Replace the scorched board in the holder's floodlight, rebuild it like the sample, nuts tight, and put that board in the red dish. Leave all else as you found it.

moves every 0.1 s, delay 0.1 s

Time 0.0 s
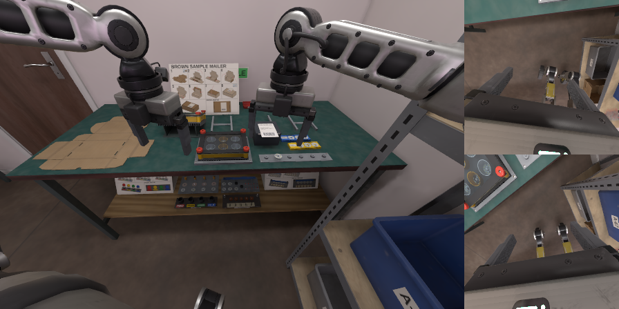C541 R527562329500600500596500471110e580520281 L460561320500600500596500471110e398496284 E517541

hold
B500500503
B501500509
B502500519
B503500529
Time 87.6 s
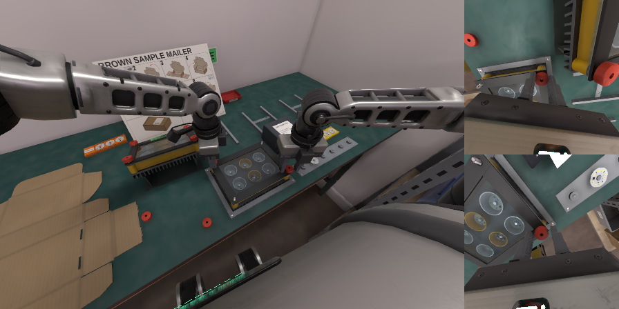C550 R544602316500600500600500495036e612535294 L485601322500600500489500599025e433518280 E477550

R500500500500559500500
R499499500500559500500
R500500499500559500500
R500500500500559500500
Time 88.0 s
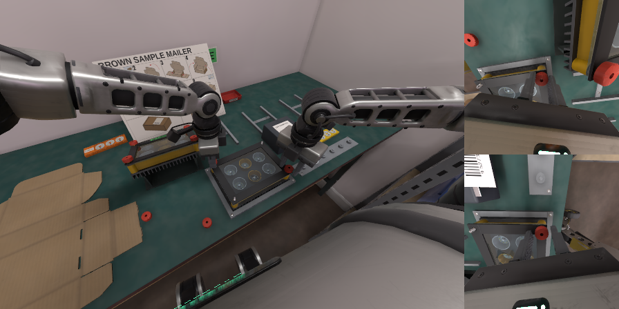C550 R544601315500600500561500420036e612534294 L485601322500600500489500599025e433518280 E477550

R500500500500558500500
R500500500500558500500
R500500500500559500500
R500500500500559500500
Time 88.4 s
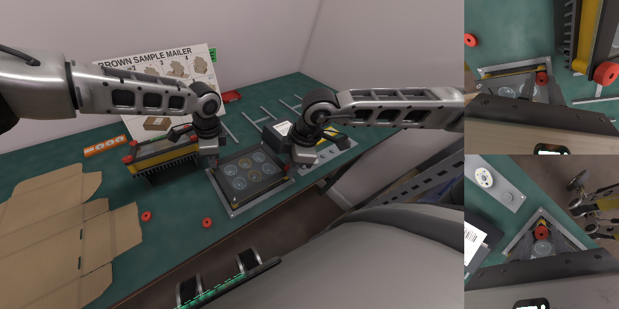C550 R544601315500600500478500402036e612535294 L485601322500600500489500599025e433518280 E477550

R500500500500559500500e500497501
R500500500500559500500
R500500501501559500500
R500500500500559500500
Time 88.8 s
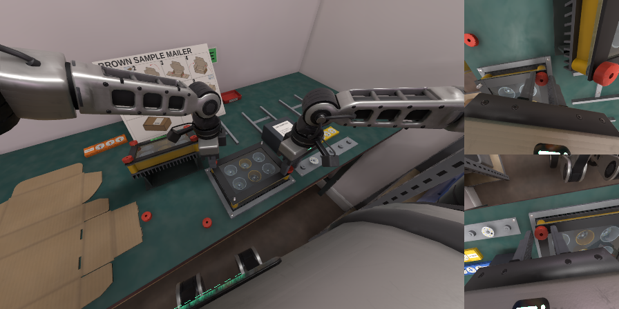C550 R544601316499600500411500454036e612534294 L485601322500600500489500599025e433518280 E477550

R500500500500558500500
R500500500500558500500
R500500500500559500500
R500500500500559500500
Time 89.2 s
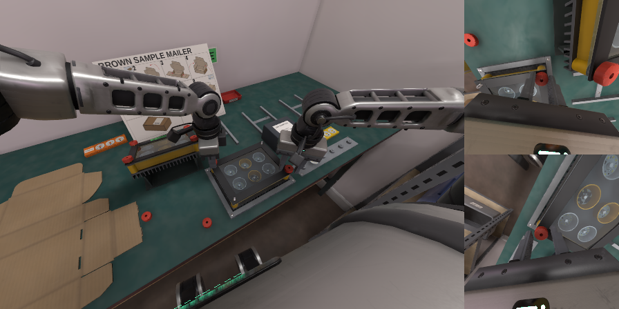C550 R544601315500600501408499538036e612535293 L485601322500600500489500599025e433518280 E477550

R500500500500559500500
R500501500499555500500
R500500500500535500500
R500500500500509500483
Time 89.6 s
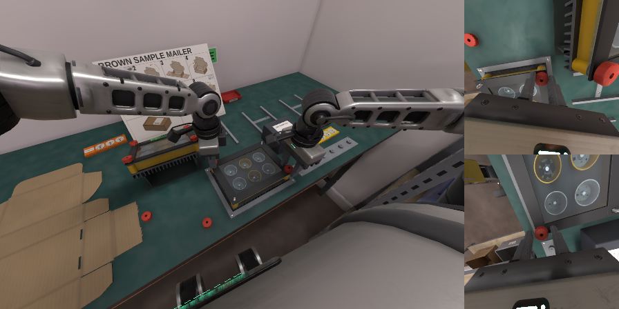C550 R544602316500600500464500593036e612535293 L485601322500600500489500599025e433518280 E477550

R500500500500477500500
R500500500500454500500e500497501
R500500500500443500500
R500500500500441500500
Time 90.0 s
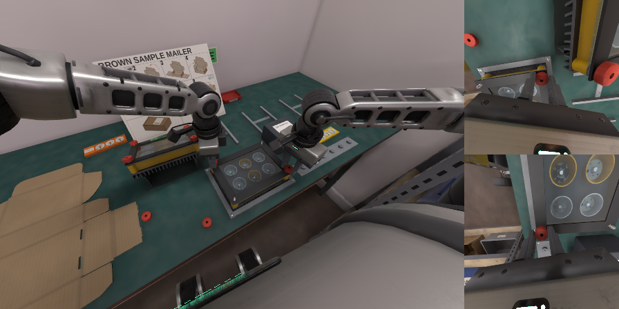C550 R544601316500600500430500572025e612535294 L485601322500600500489500599025e433518280 E477550

R500500500500441500500
R500500500500441500500
R500500500500441500500
R500500500500442500500
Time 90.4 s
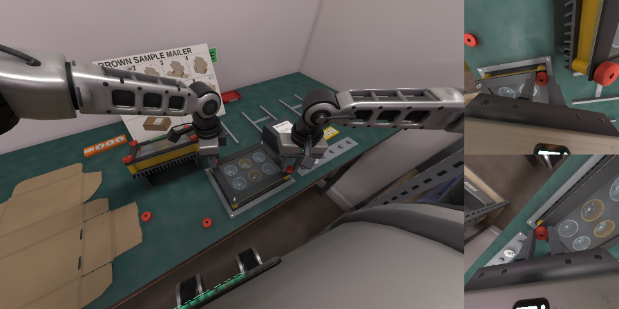C550 R544601315500600500400500492025e612535293 L485601322500600500489500599025e433518280 E477550

R500500500500442500500
R500500500500441500500
R500500500500441500500e501496501
R500500500500441500500
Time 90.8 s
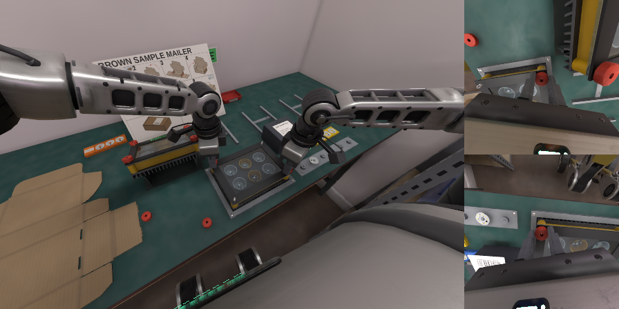C550 R544601315500600500433500426025e612535293 L485601322500600500489500599025e433518280 E477550

R500500500500441501500
R500500500500441500500
R500499500500441500500
R500500500500441500500
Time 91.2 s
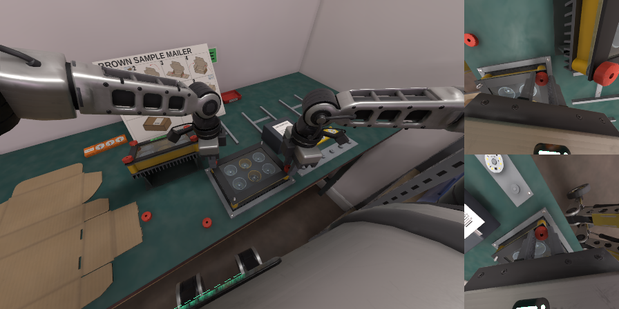C550 R544601316500600500525500403025e612534293 L485601322500600500489500599025e433518280 E477550

R500500500499442500500
R500500500500442500500
R500500500500441500500
R500500500500441500500
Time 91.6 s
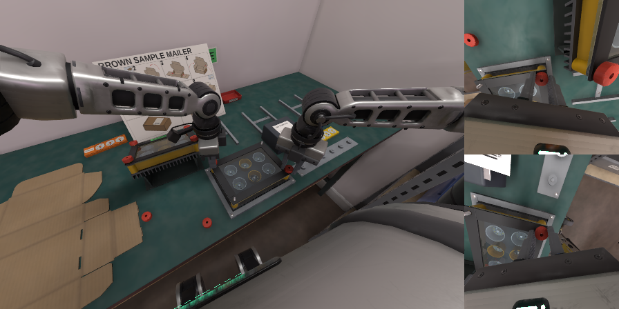C550 R544601316500600500590500457025e612534293 L485601322500600500489500599025e433518280 E477550

R500500500500441500500
R500500500500441500500e499498502
R500500500500441500500
R500499500500445500500
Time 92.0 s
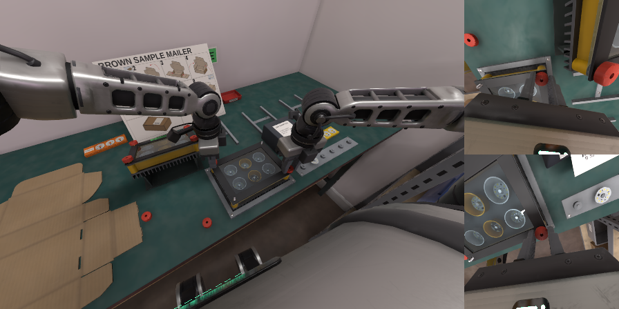C550 R544601316500600500591500542025e612534294 L485601322500600500489500599025e433518280 E477550

R500498499500466500500
R500498500500488500500
R500499500500498500500
hold
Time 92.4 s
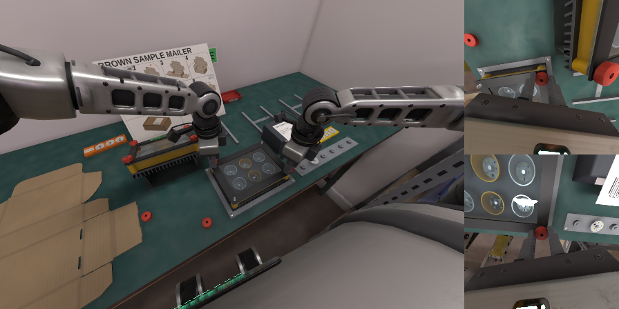C550 R544601316500600500566500575025e612534294 L485601322500600500489500599025e433518280 E477550

hold
R500501500
R500502500500504500511
R500502500500524500500
R500501500500546500500
R500500500500557500500
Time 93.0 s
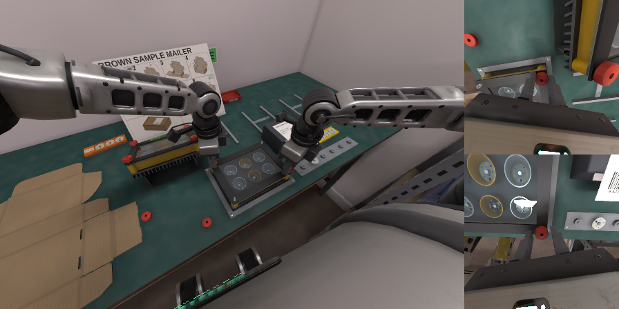C550 R544601315500600500577500564036e612534294 L485601322500600500489500599025e433518280 E477550

R500499500500559500500
R500500500500559500500
R500500500500558500500e499497502
R500500500500558500500
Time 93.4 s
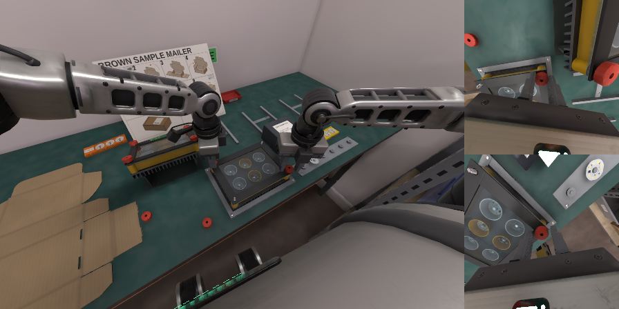C550 R544601315500600500599500484036e612535294 L485601322500600500489500599025e433518280 E477550

R500499500500559500500
R500500499500559500500
R500500500500559500500
R500501500500559500500
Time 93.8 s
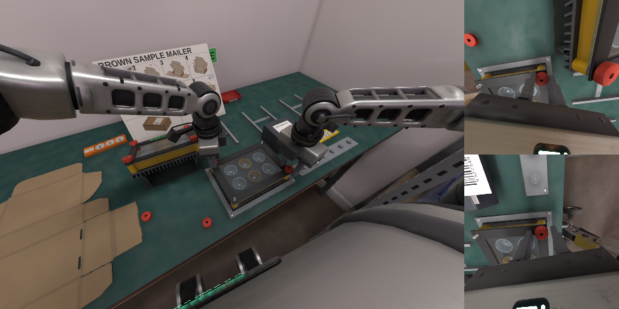C550 R544601315500600500552500414036e612534294 L485601322500600500489500599025e433518280 E477550

R500500501500559500500
R500500500500559500500
R500500500500558500500
R500500500500558500500
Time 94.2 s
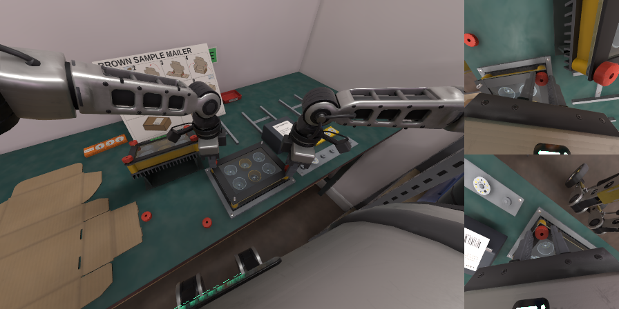C550 R544601316500600500478500402036e612534294 L485601322500600500489500599025e433518280 E477550

R500500500500559500500
R500500500500559500500e500497501
R500500500500559500500
R500500500501559500500
